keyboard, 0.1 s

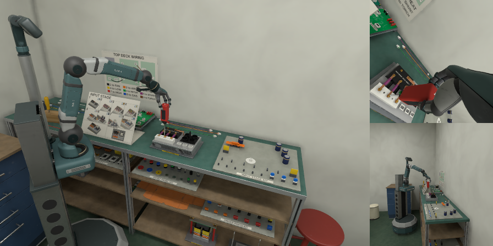R -99 574 1335, 29 94 -20, 51 3 86, 38, tips 19 18 124, 24 68 126, 6 72 125. Base. Camera 867, 2 45 89, 100 -4 0

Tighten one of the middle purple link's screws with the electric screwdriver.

> x15
